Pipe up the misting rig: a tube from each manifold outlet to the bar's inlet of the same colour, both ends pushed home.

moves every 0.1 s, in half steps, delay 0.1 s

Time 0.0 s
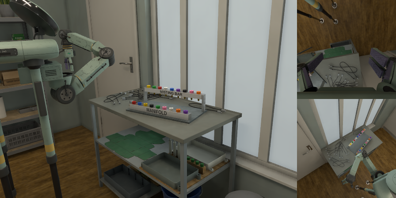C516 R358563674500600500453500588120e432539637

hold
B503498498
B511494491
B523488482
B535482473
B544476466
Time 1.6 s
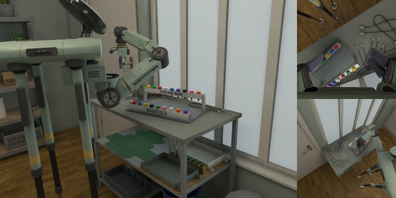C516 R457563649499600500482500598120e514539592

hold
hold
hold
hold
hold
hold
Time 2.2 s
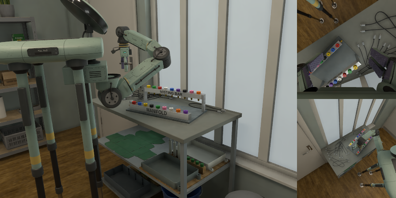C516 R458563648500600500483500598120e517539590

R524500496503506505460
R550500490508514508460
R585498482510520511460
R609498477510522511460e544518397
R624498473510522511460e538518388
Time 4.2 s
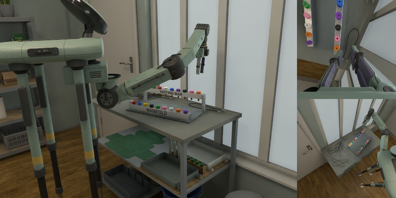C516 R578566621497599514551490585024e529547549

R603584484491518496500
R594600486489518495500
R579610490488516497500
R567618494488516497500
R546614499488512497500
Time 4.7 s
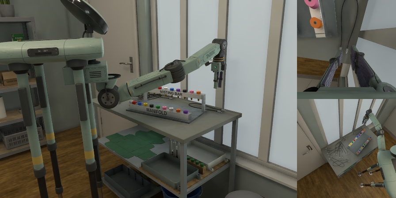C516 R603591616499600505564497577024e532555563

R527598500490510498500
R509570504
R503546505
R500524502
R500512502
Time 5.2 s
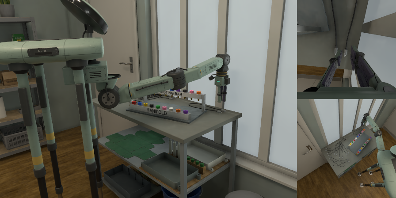C516 R608611615500600500568500573024e534566567

hold
hold
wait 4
R500500502
hold
hold
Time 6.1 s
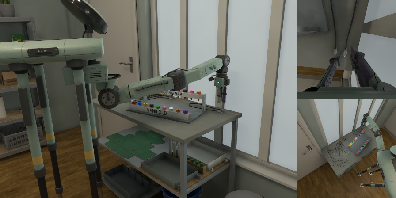C516 R608612616500600500568500573024e534567566

hold
R506512499500518502500
R512522501500534502500
R510530502500528500500
R504532501
R500536498
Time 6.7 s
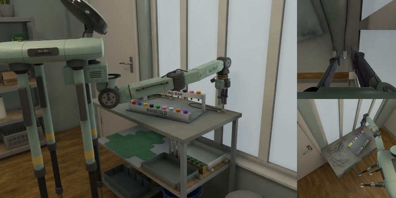C516 R610616616500600500580500560024e534569569

R500538500
R500532500
R500520500
R500510500
R500504500500500500476
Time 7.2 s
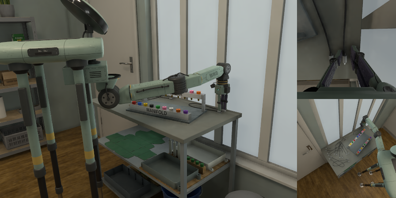C516 R610624616500600500580500560024e535573567

R500502500
hold
hold
hold
hold
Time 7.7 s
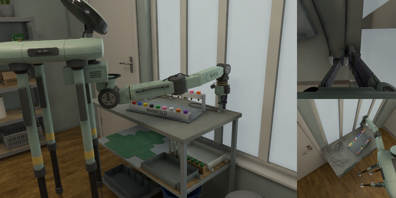C516 R610624616500600500580500560010e535573566

hold
hold
hold
hold
R500500500500500500515
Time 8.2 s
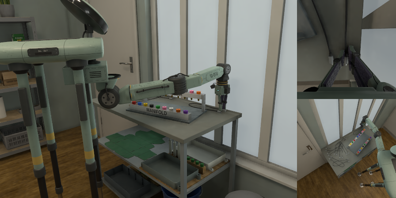C516 R610624616500600500580500560009e535573566

hold
hold
hold
hold
hold
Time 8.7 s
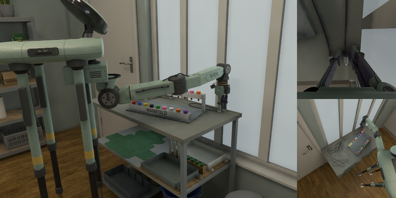C516 R610624616500600500580500560024e535573566

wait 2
R500486500
R500468500
R500450502
R500444500
R500456500
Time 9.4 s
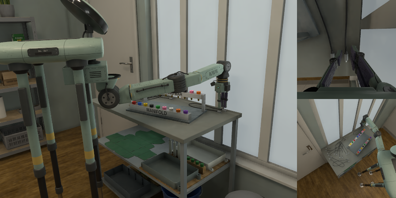C516 R610617616500600500580500560024e534568569

R500476500
R500490500
R500496500
hold
R500500500
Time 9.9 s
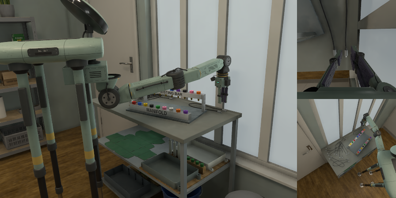C516 R610612616500600500580500560024e533567570

hold
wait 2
R507524496
R514548493
R512556495
R504546499
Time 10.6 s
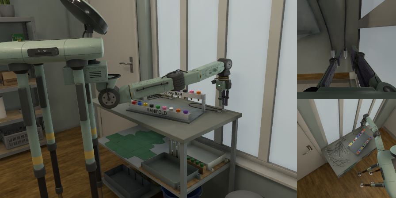C516 R611618615500600500580500560024e534569571

R500532500
R500520500
R500510500
R500504500
R500502500
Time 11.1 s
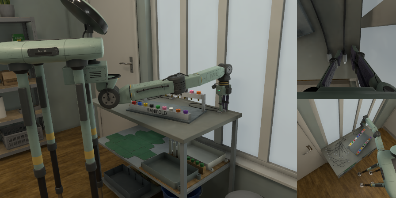C516 R612625615500600500580500560024e534573569

R500500500500500500476
hold
hold
hold
hold
hold
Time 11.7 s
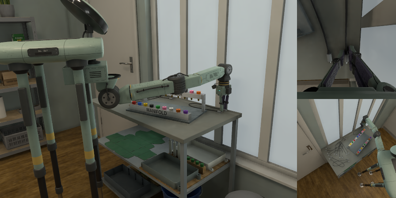C516 R612625615500600500580500560012e534573569

hold
hold
hold
hold
R498476500500498500500
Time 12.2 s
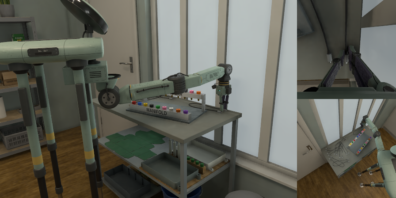C516 R612625615500600500580500560011e534573569

R494446499
R482408498500498500500
R470386495500498500500
R457376491500496502500
R449374491500496502500
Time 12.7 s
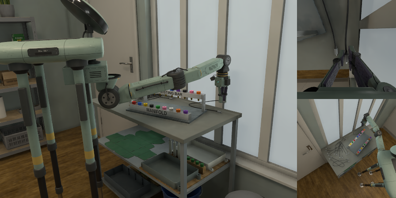C516 R607604614501600500579500562011e533561565

R438374491500496502500
R429380489501496502500
R423404485510506511500
R421432485522518520500
R435462486540530528500e499512405
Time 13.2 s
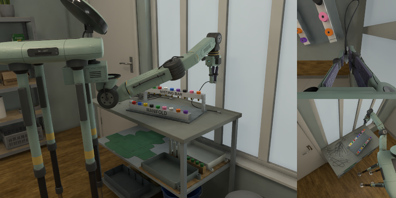C516 R591577612499600503578500562011e530550554

R450484486557544535500e501540379
R463496485566550535500e493570360
R469498484569550529500
R471500485571550522500
R471506483574552516500
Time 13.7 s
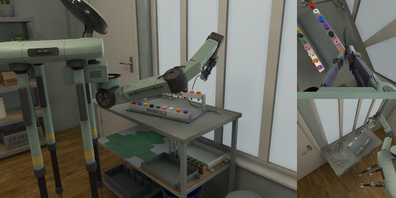C516 R578571608485584552596499529011e528561523

R473514483576550510500
R477524484576550502500
R479536487574550493500
R480542489571548489500
R485542501557540487500
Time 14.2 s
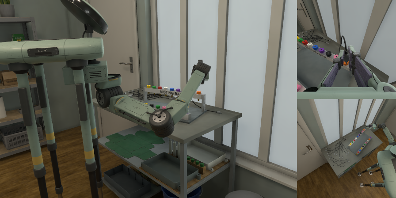C516 R572577604518533593598499482011e507603491

R496540516540530487500
R506528526523516491500
R510512527
R509504521
R505500512
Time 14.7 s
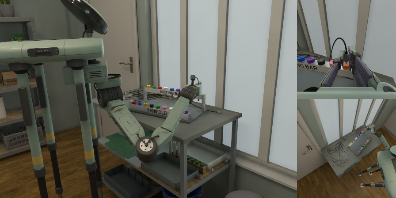C516 R571585608540500592592500460011e493629493

R503500505
hold
hold
hold
hold
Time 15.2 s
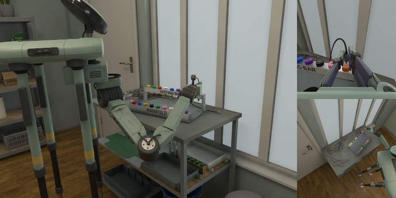C516 R572585610540501592592500460011e495628494

hold
hold
hold
R500504502502500499500
R499510504503500497500
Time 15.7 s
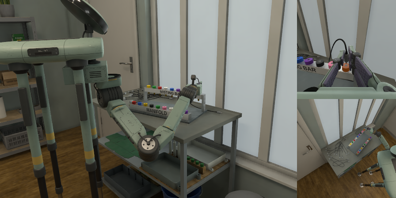C516 R572585610540501592592500460011e495628494

R500512502
R500512500500500498500
R500516500
R500518500498500500500
R501524502495500503500
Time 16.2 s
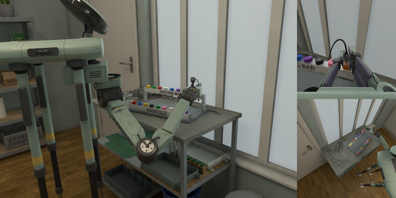C516 R571588610540498592592499460011e493632495

R503530503493500504500
R505534505490500506500
R505538505490498508500
R505532505
R505530505
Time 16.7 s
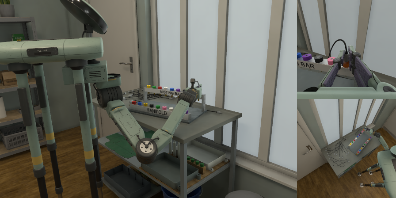C516 R572590610540499592592499460011e492632496

R503522503493500504500
R501514502495500503500
R502506500498500500500
R500500500500500500500
R500498500
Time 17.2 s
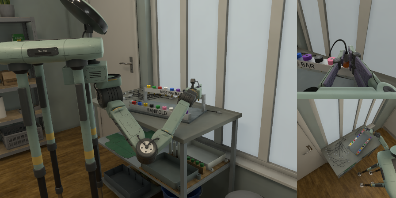C516 R571590610540499592592499460011e492632496

R500498500500500498500
hold
hold
R500498500500500500513
hold
